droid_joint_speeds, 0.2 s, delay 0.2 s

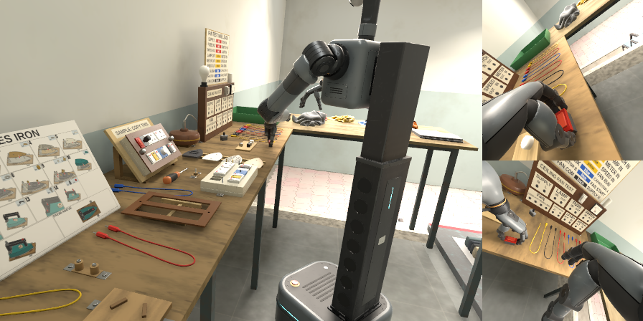R joints 9 40 0 121 45 -84 5, 541 -302 230, -2 0 -100, 94 34 -2, 96, tips 17 -13 122, 29 106 123, 6 107 125, -18 107 121. L joints 39 16 -59 75 26 -48 26, 600 -64 31, 0 0 -100, -79 61 0, 43, tips 17 -15 124, 26 -74 125, 6 -75 125, -13 -40 66. Torso joints 760. Base. Camera -713 1159 463, 76 -58 -30, -60 -80 6

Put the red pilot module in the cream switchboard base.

[0.00, 0.00, 0.00, 0.00, 0.00, 0.00, 0.00, 0.00, 0.000, 0.000, 0.000, 0.000, 0.000, 0.000, 0.000, 0.000, 0.000, 0.000, 0.000, 0.000, 0.01, 0.01, 0.01, 0.02, 0.00, -0.02, 0.00, 0.73, 0.005, -0.074, -0.015, -0.006, 0.032, -0.009, 0.000, 0.032, -0.014, 0.000, 0.000, -0.015, 0.000, 0.000, 0.000, 0.00]
